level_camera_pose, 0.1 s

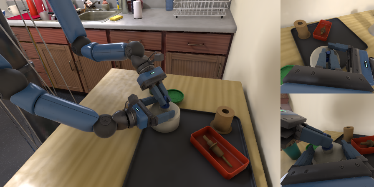R 58 421 475, 87 10 47, 48 0 -88, 90. L 65 397 478, 46 61 -65, -82 0 -57, 14. Base. Camera 512, -4 60 80, 100 6 0
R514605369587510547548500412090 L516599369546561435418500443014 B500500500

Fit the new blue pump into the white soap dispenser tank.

R514609369587514547548500412090 L517600369545561435418500443033
